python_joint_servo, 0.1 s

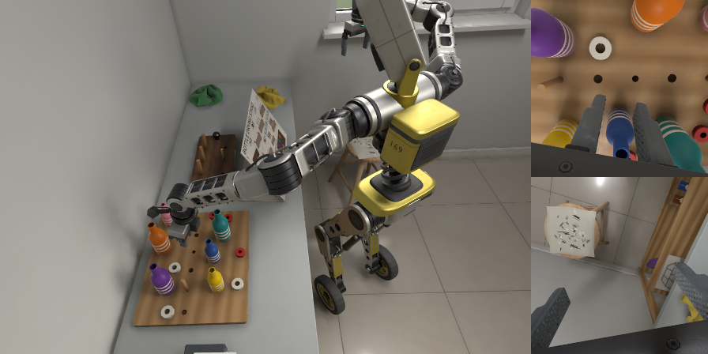R joints 118 41 -104 80 -70 98 -142, 498 -238 362, 0 0 -100, 0 100 0, 110. L joints 63 121 -96 77 -69 56 -1, 113 728 161, 11 13 -98, 74 -67 -1, 30. Torso joints 416. Base. Camera -506 743 1003, 62 -31 -73, -49 -87 -5
right.servo_j([2.055, 0.707, -1.821, 1.402, -1.224, 1.703, -2.470])
right.gripper.move(0.110)
left.servo_j([1.098, 2.104, -1.669, 1.345, -1.201, 0.969, -0.014])
left.gripper.move(0.030)
torso.move(0.416)
base.move(0.000, 0.000, 0.000)

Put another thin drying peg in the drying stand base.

left.servo_j([1.159, 2.110, -1.749, 1.189, -1.123, 0.982, -0.158])
